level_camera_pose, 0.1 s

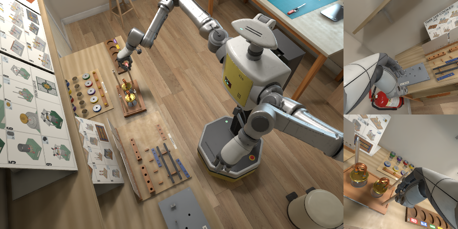R -372 1027 988, 1 100 1, -96 1 -27, 3, tips 17 40 134, 26 60 135, 7 57 135, -11 46 61. L 130 806 274, 0 100 0, 76 0 65, 35, tips 14 -25 134, 26 -77 136, 7 -77 135, -11 -43 71. Base. Camera 2061, -7 85 52, 100 8 0
R407757497501600501404501473003t500500500i500500500m500500500r500500500 L533702319500600500576500565035t500500500i500500500m500500500r500500500 B500500500

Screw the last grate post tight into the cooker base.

R407757497500600500402500519000t501513496i498492497m500495498r500501500 L533702318500600500576500565035t499500500i500501500
